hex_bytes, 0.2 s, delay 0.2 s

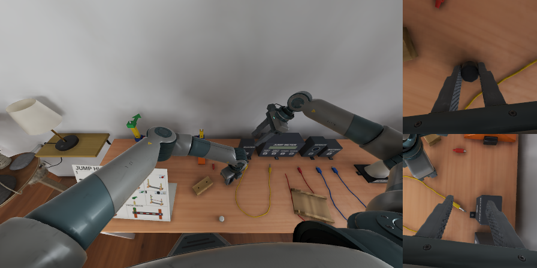R 287 547 455, -38 93 4, 9 0 100, 61. L 163 771 317, 0 100 0, 86 0 52, 30. Base. Head -9 48. Camera 790, 0 75 66, 100 0 0

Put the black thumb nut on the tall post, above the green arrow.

80080080080080080086C8247F2750800800800D69800800800800800
